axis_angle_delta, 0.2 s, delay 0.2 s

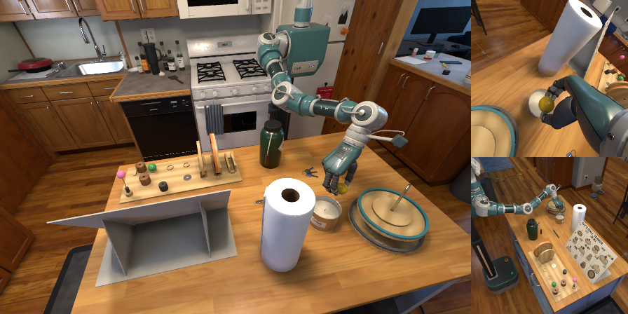R 745 -143 162, 12 17 -98, 24 -96 -14, 31, tips 15 23 124, 23 71 125, 6 68 125, -10 43 56, -22 41 51. Base. Camera 1121 -534 667, -76 14 -64, 21 98 -4

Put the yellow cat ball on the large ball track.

position: 0.3 9.1 -1.8; rotation: -0.60 -0.77 0.24 16.5; gripper: 1.6; thumb: 0.0 1.0 -0.2; index: 0.0 -0.3 -0.1; middle: 0.0 -0.6 -0.2; ring: 0.0 0.0 0.0; little: 0.0 0.0 0.0
base: 0.0 0.0 0.0
